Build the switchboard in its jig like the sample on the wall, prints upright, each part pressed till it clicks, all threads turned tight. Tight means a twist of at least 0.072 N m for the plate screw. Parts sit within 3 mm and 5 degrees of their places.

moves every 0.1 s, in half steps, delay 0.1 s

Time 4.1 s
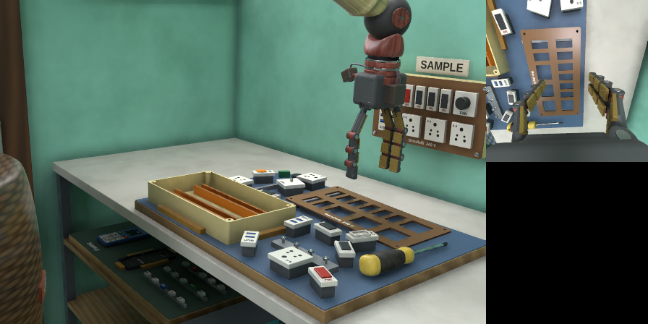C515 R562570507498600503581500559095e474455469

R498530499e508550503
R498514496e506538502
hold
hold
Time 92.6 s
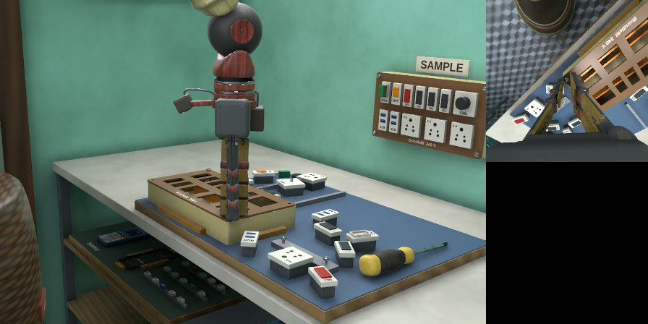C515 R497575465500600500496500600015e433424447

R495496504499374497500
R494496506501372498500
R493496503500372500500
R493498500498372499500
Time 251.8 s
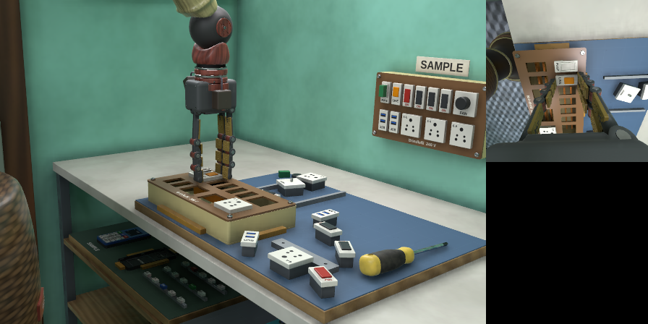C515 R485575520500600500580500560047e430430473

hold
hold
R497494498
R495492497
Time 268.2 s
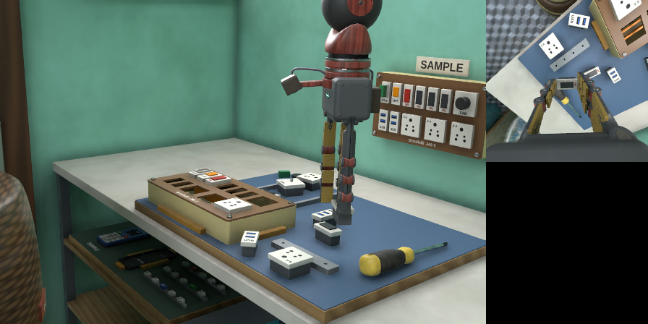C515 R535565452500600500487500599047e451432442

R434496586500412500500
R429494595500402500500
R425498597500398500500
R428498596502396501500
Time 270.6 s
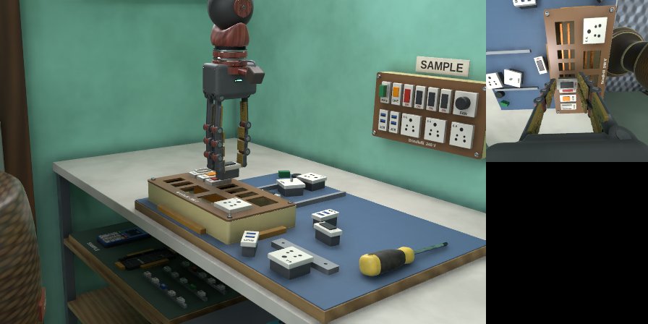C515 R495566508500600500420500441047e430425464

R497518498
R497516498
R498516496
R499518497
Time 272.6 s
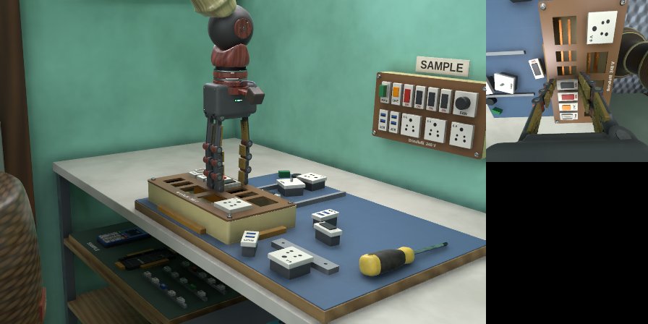C515 R495575508500600500420500441052e434429467

R499466497
R503470499500508500500
R509484501500522500503
R520494506500542500500
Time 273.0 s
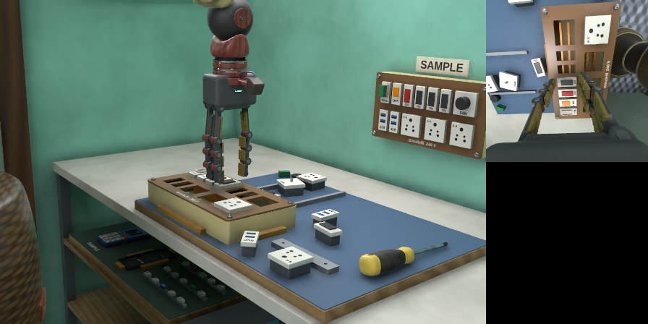C515 R495570508500600500419500442052e432427465

R531498508502562501500
R540498511502582501500
R545496512502596501500
R548496514500602500500
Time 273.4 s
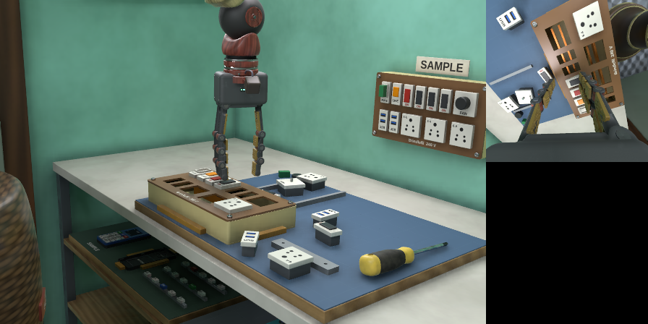C515 R501570509500600500402500479055e436429467

R548498514501602498500
R542506512501592498500
R537508509501576498500
R525508506500554500500
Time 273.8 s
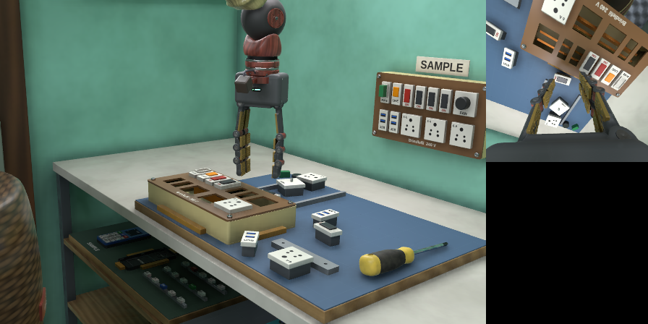C515 R511571513500600500415500552055e443434470

R515504502503534499500
R506502499503516499500
hold
hold
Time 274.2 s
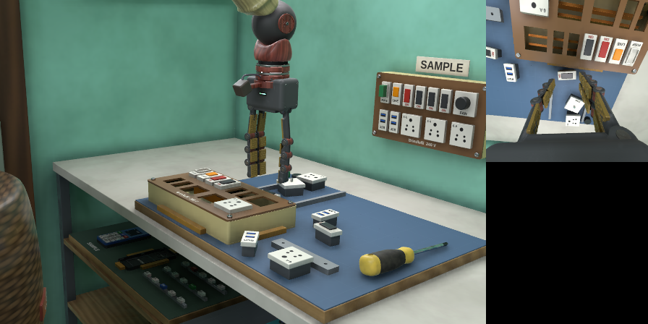C515 R515573514500600501428500569055e445436470

hold
R497518501500500500500
R497538501497500501500
R496542500
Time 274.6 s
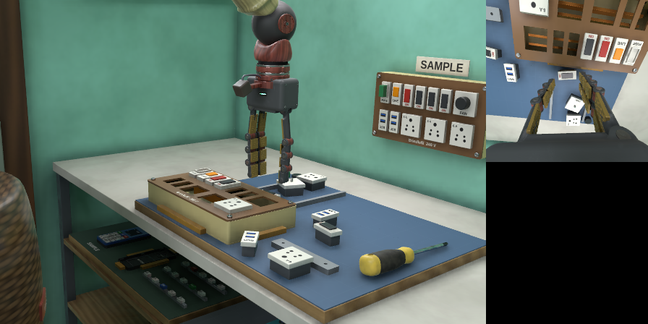C515 R515573514500600501428500569055e445436471

R498528499500500500500
R498512496
R498504496
hold
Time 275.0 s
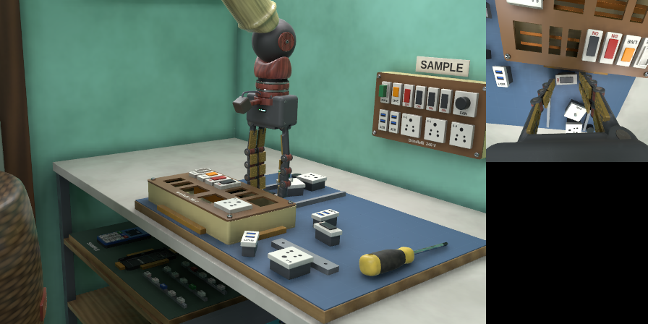C515 R514581514500600500428500569055e448440473

hold
R498498499500500500483
hold
hold
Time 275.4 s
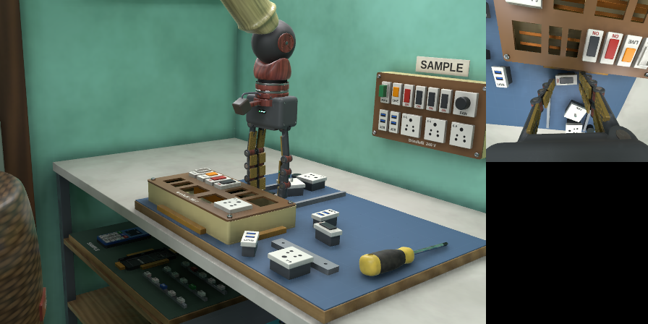C515 R514581514500600500428500569054e448440473

hold
hold
hold
hold
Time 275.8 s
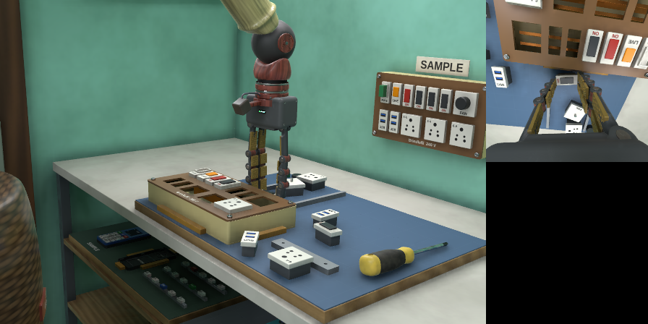C515 R514581514500600500428500569047e448440473

hold
hold
hold
R498472496
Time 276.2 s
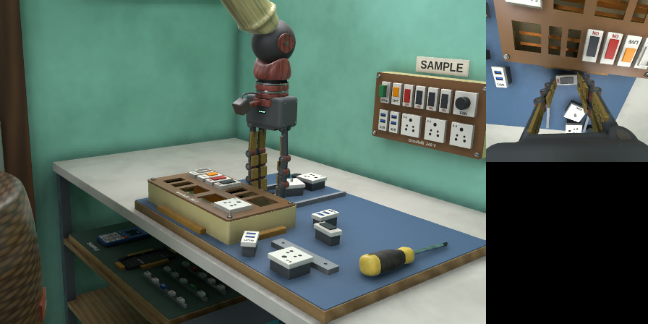C515 R514581514500600500428500569047e448440473

R498446496
R499418497
R496414495500504500500
R494438494500520500500
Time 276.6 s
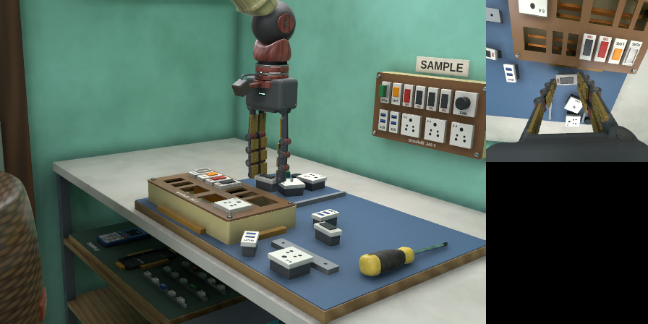C515 R514568514500600500428500570047e443434470

R488472490499538502500
R478494482501566503500
R473496476502588501500
R467496470501604498500
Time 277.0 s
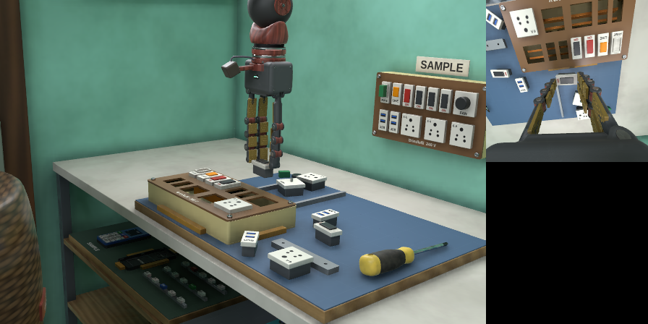C515 R511565512499600500455500589047e440431468

R463496469500610500500
R463498469502614501500
R464498470502614501500
R468496473501606503500
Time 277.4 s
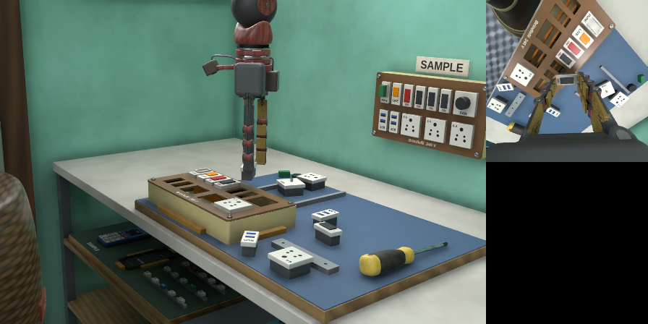C515 R504565505501600501539499592047e434427463

R471496475499592502500
R478496482500566500500
R486498489500542500500
R493496493500520500500
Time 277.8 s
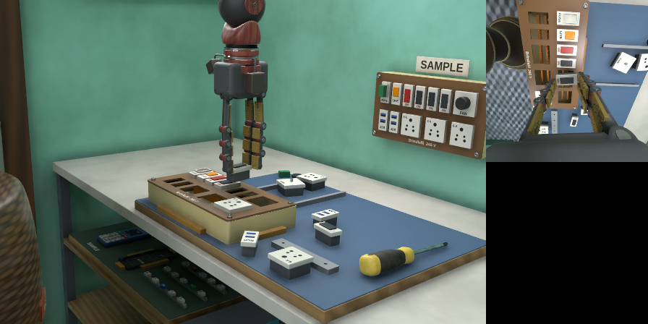C515 R499565502500600500577500564047e432425462

hold
R499496497
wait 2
R498512499
R500528500
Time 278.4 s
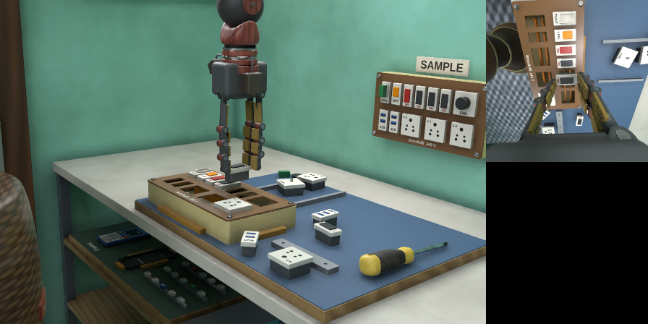C515 R499565501500600500580500560047e431425461

R499532497
R499522497
R498516496
R497518498
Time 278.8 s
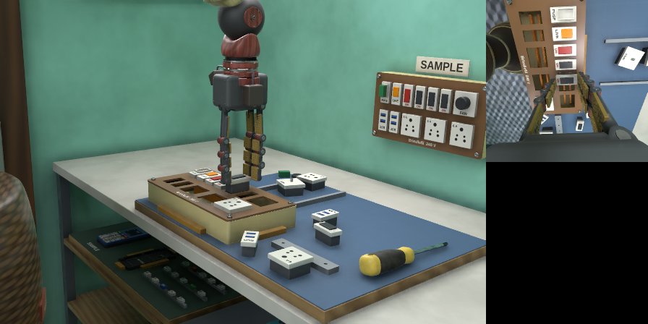C515 R499571502500600500580500560047e434427463

R498522499
R498520499
R498518499
R498522499
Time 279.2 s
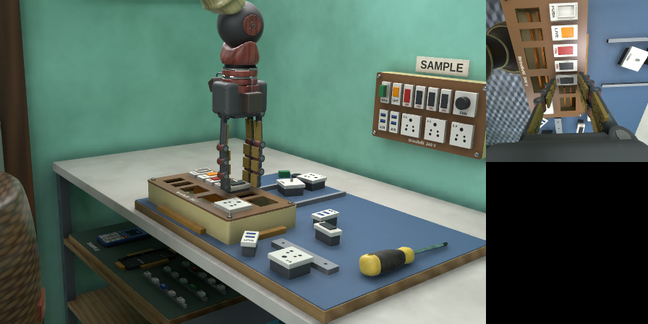C515 R499573502500600500580500560047e436429464

R498526499
R498530499
R498526499
hold
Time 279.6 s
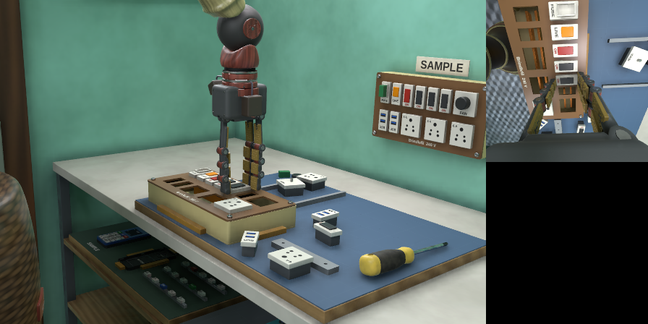C515 R499575502500600500580500560047e437430465

hold
R498508499
R498498499499500502510
R498494499499500502505
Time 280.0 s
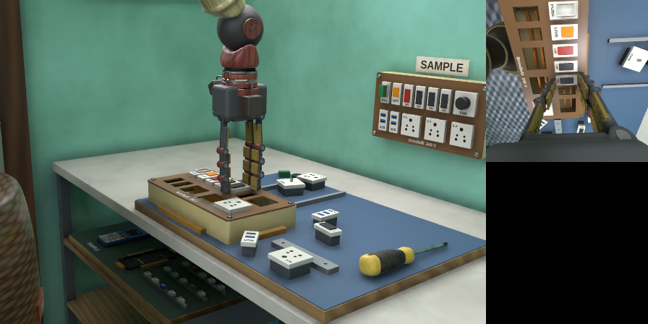C515 R499575502500600500580500560047e437430465

hold
hold
hold
hold
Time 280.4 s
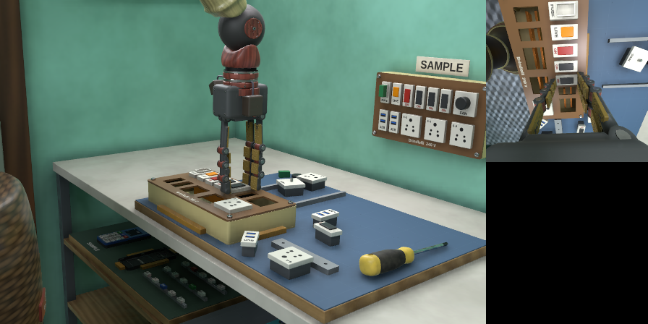C515 R499575502500600499580501560051e436430464

R498492496
R498480496
R500468496
R506470494
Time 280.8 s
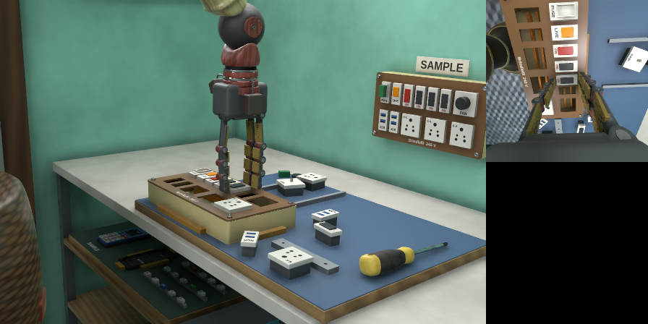C515 R499574502499600499580501560052e436429464

R516486489500500500503
R544498478
R577502468500498500500
R603504456
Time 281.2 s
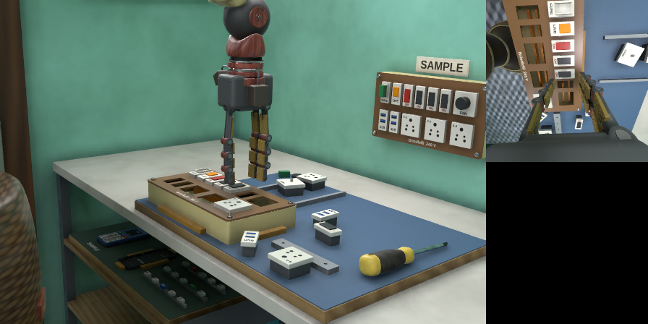C515 R503570500500600499580501560052e437428463

R616506450501498498500
R615504449501498498500
R603502456
R575500467499498497500
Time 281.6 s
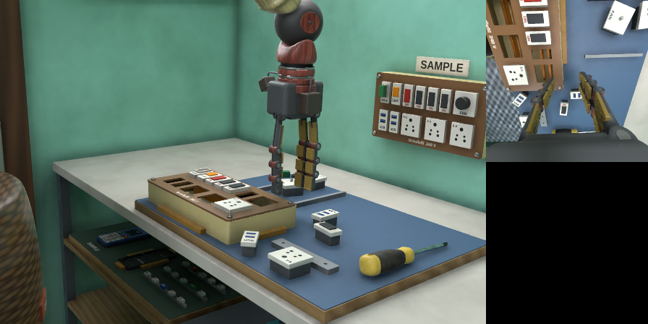C515 R526572491499600500579501561055e450436460

R547500478
R521496489
R505496496
hold
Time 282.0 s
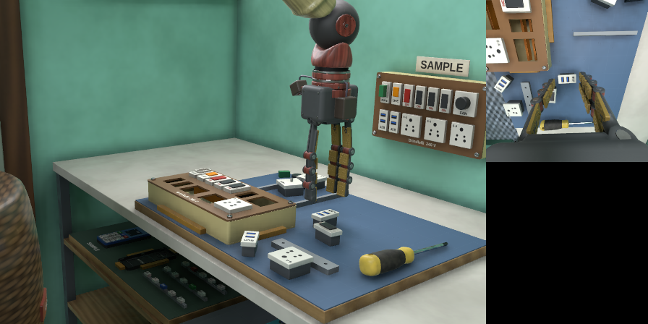C515 R537573486500600500579500562055e457440458

hold
hold
R499520497
R497540498
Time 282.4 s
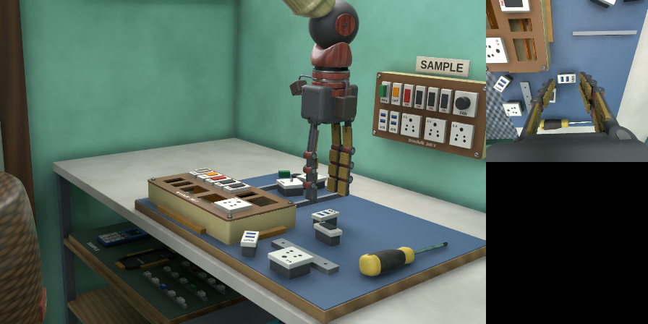C515 R537573486500600500579500562055e457441459

R497544498
R498526499
R499512497500500500500
R497504498
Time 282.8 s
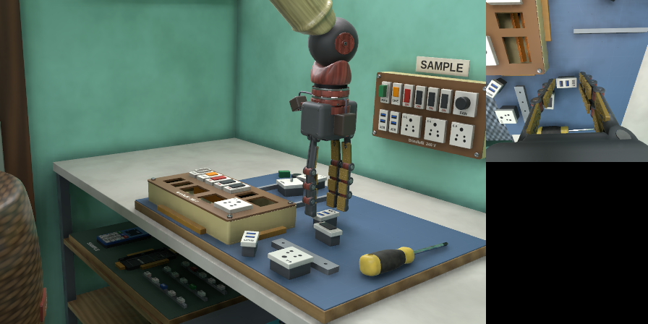C515 R537580487500600500579500562055e459444459

hold
hold
R499498497500500500483
hold
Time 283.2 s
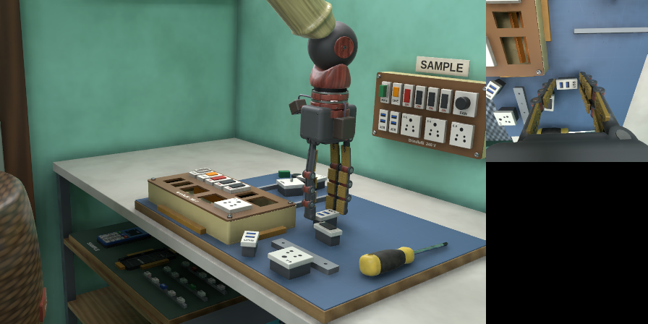C515 R537581487500600500579501562055e460445460

hold
hold
hold
hold
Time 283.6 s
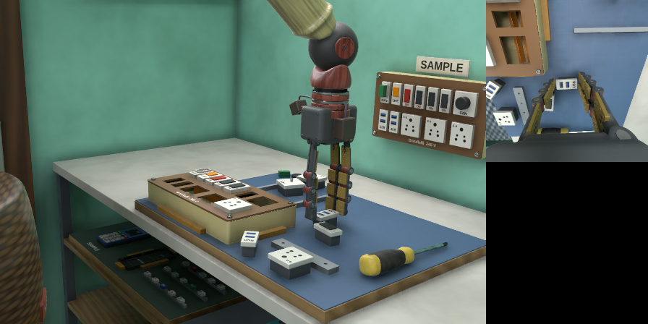C515 R537581486500600499579501562048e460445460

hold
hold
hold
hold
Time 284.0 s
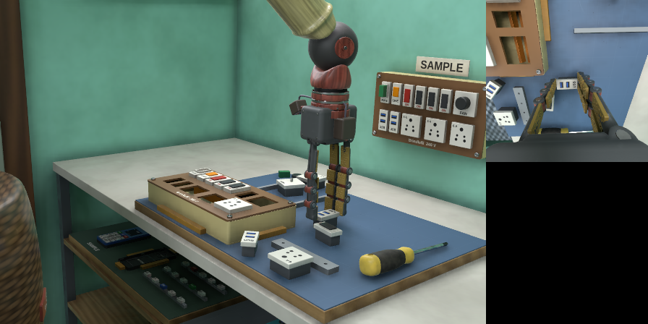C515 R537581486500600499579501562047e460445460

hold
hold
R497472498
R497446498
R498418499501498498500
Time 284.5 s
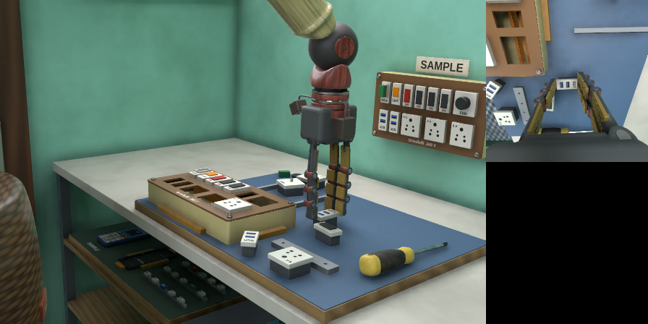C515 R537581486499600499579501562047e459444460

R494416498500496500500
R486438503500484500500
R473470509499468502500
R453494518499442502500
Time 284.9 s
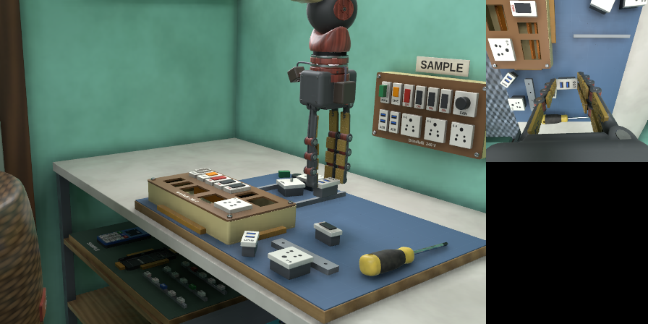C515 R536565487501600500576500565047e453436458

R439498525500422500500
R424496530500404500500
R416496532500396500500
R415498534500392500500
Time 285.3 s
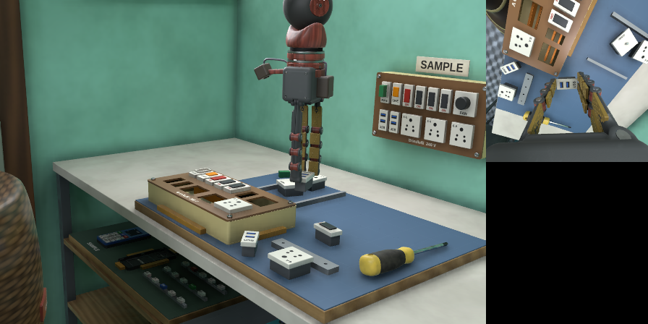C515 R525565492500600499535500594047e446432459

R415500534501392503500
R415500534499392502500
R417498535500392500500
R414498536500392500500
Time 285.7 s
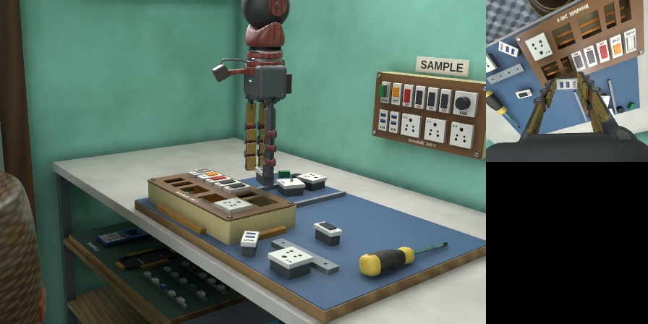C515 R506565500501600500452501588047e434426462

R414498536501392503500
R417498535499392502500
R417500535500392500500
R415500534500392500500
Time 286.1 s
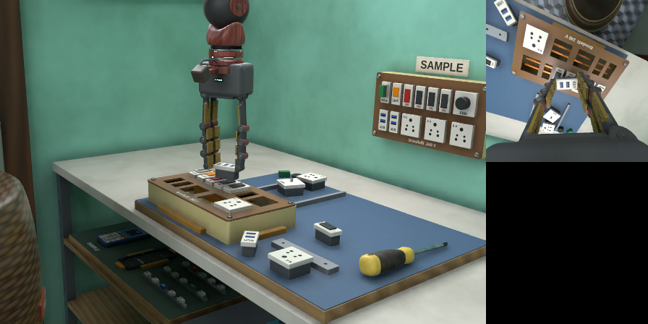C515 R491566507500600499408501540047e427424463

R415498534502392501500
R424496530502402501500
R436496526502418501500
R454498516499442502500
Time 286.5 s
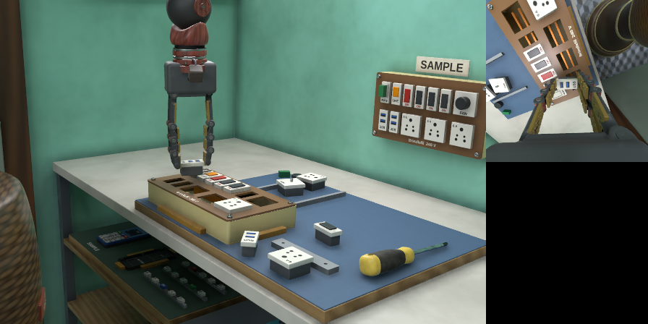C515 R475566514501600500405501467047e419421465

R472498511499464502500
R486498503500482500500
hold
R498496496502500501500
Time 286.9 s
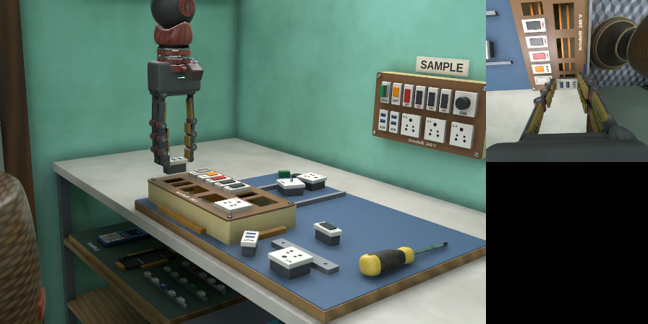C515 R468566517500600500419500441047e416421465

hold
hold
hold
R498510496
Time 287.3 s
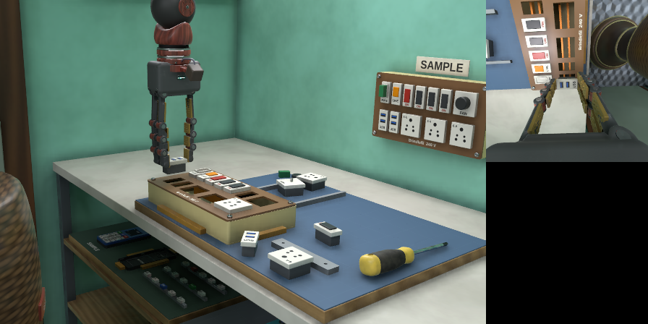C515 R468566517500600500419500441047e416421465

R498520496498498499500
R498526496
R501518498
R499516497
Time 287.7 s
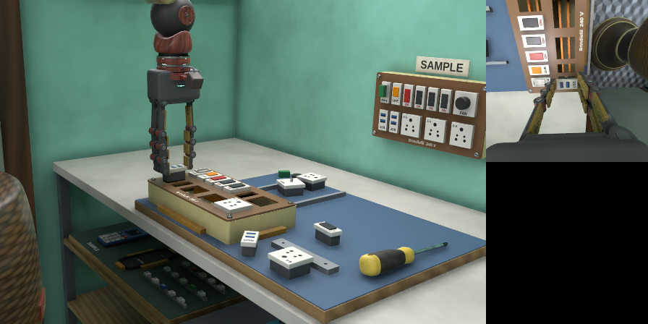C515 R468571517500600499420500440047e418422467

R499516497
R498518496
R498522496
R499518497
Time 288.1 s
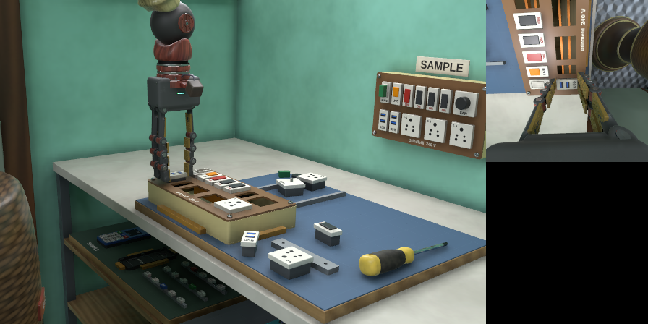C515 R468574517500600500420500440047e419424469

R498520496
R498524496
R498528496
hold
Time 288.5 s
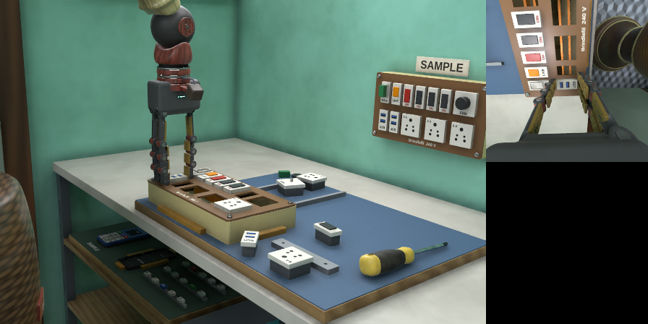C515 R468575517500600500420500440047e421425470

hold
R498508496
R498498496500500500510
R498496496500500500505
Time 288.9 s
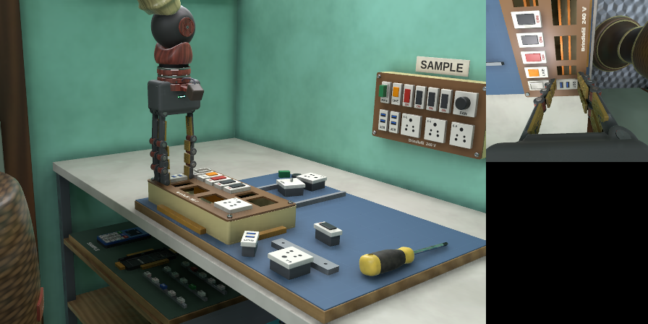C515 R468575517500600500420500440047e420425469

hold
hold
hold
hold
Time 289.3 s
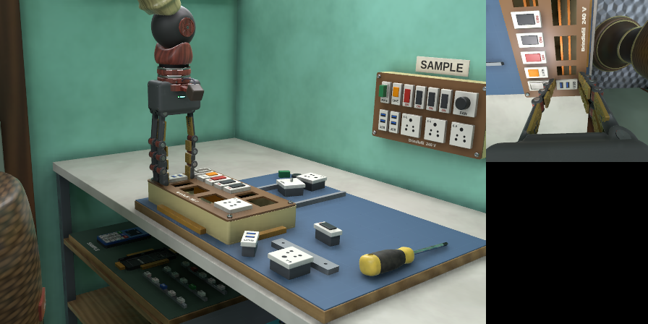C515 R468575517500600500420500440052e420425469

R498492499
R499478497
R503466495500504500503
R520470479500518500500
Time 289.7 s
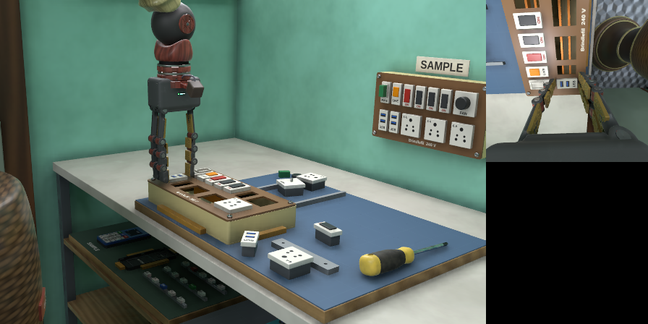C515 R468572517500600500420500441052e419423468

R544484464500534500500
R577494442500554500500
R601496426500572500500
R614498413500582500500
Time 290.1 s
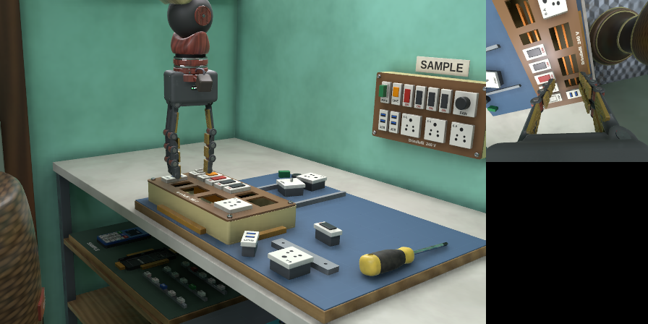C515 R479570509500600500406500465055e422423465

R616498410501586498500
R617500408498588499500
R617502411498588499500
R619504412499588497500
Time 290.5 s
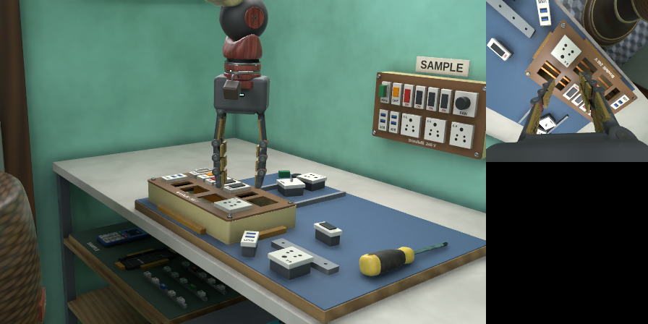C515 R503570491499600500403499524055e434426459

R617506411499586497500
R612504412499582497500
R602504420498576499500
R575502441498558499500
